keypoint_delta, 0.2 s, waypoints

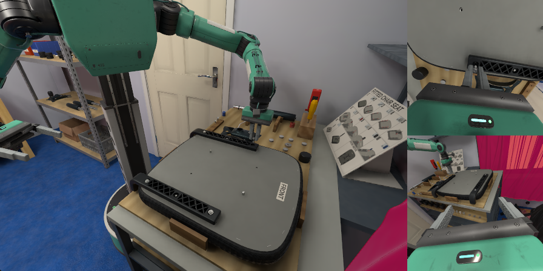R -487 295 455, 96 26 -7, -8 1 -100, 110. L 206 394 651, 0 100 0, -86 0 50, 12. Base. Camera 523, -1 51 86, 100 1 0

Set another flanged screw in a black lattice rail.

R500500500 L501509499510500495489500507 B500500500
